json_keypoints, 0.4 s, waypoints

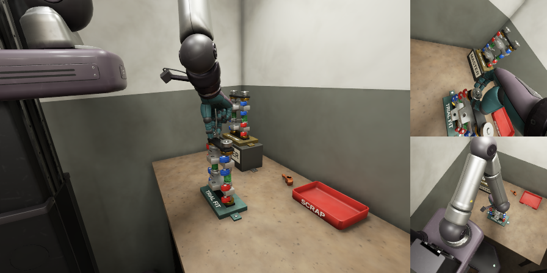R 373 -18 211, 0 0 -100, 67 74 0, 28, tips 15 25 124, 24 68 125, 6 68 125, -10 41 57, -22 42 51. Base. Camera 165 -512 372, 33 89 -30, 93 -36 -6
{"arm": {"points": [373.3, -17.8, 331.0, 356.7, -35.4, 211.0, 389.3, 0.3, 211.0], "thumb": [15.3, 25.0, 124.2], "index": [23.7, 68.3, 125.2], "middle": [6.3, 68.2, 125.5], "ring": [-9.8, 41.4, 56.6], "little": [-21.7, 41.7, 50.7]}, "base": [0.0, 0.0, 0.000]}

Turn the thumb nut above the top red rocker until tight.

{"arm": {"points": [373.0, -17.3, 330.5, 373.7, -44.1, 210.5, 371.6, 9.9, 210.6], "thumb": [15.2, 22.3, 124.3], "index": [23.8, 71.6, 125.3], "middle": [6.3, 71.5, 125.7], "ring": [-9.8, 41.2, 58.8], "little": [-21.7, 40.7, 51.7]}, "base": [0.6, 0.2, -0.001]}
